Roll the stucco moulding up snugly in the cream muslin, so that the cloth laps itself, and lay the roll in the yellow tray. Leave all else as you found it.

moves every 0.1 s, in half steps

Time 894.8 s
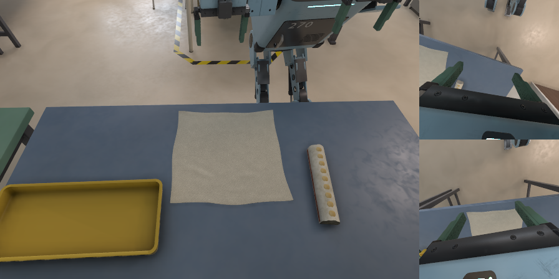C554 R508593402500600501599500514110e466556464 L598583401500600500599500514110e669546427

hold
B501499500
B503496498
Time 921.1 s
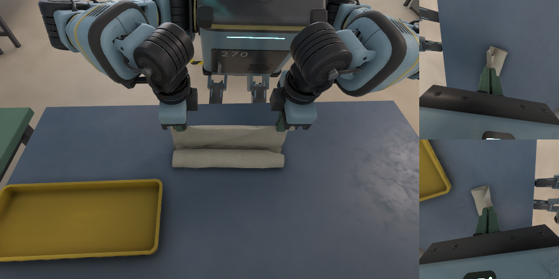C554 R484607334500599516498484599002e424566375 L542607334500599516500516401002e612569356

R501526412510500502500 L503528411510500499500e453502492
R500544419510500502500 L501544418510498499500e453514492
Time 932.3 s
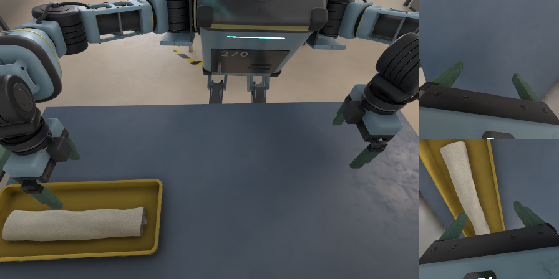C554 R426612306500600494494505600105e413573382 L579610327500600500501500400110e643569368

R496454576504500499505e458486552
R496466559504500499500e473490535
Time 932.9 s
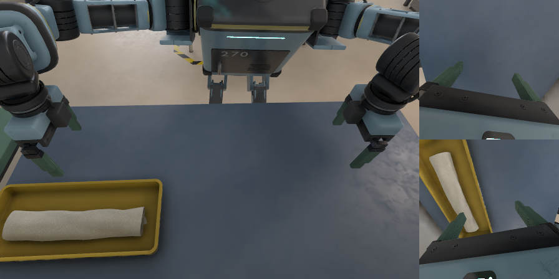C554 R425605318500600497494503600110e406571392 L579610327500600500501500400110e643569368

R500500500
hold
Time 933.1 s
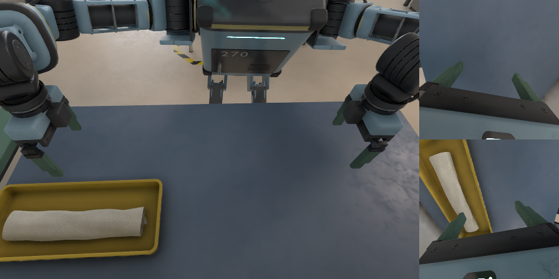C554 R425605318501600497494503600110e406571392 L579610327500600500501500400110e643569368

hold
hold
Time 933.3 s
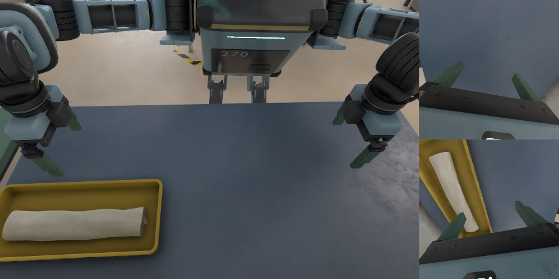C554 R425605318501600497494503600110e406571392 L579610327500600500501500400110e643569368

hold
hold
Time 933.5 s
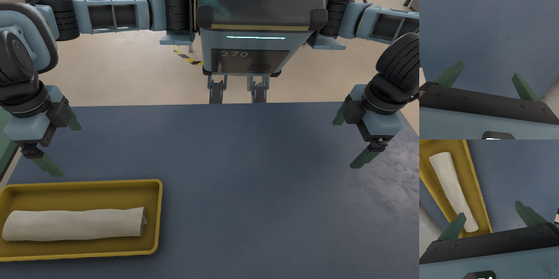C554 R425605318501600497494503600110e406571392 L579610327500600500501500400110e643569368

done
